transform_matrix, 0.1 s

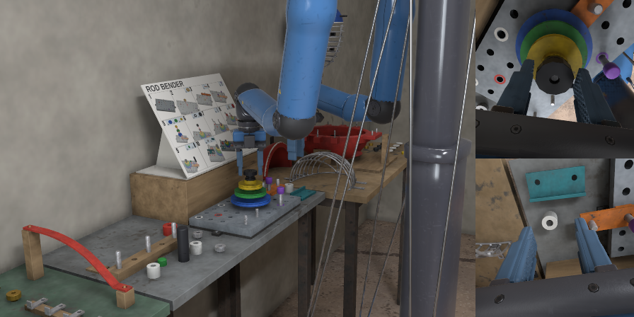R 413 -272 137, 0 0 -100, -11 99 0, 46. L 427 -29 136, 0 -1 -100, -81 -58 1, 48. Base. Camera -472 1233 546, 58 -78 -23, -80 -59 -2
right matrix: -0.994 -0.106 -0.004 0.413 -0.106 0.994 -0.001 -0.272 0.004 0.000 -1.000 0.137; gripper: 0.046
left matrix: 0.580 -0.814 -0.002 0.427 -0.814 -0.580 -0.009 -0.029 0.006 0.007 -1.000 0.136; gripper: 0.048
base: 0.000 0.000 0.000

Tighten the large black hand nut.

left matrix: 0.605 -0.797 -0.002 0.427 -0.797 -0.604 -0.008 -0.029 0.005 0.007 -1.000 0.136
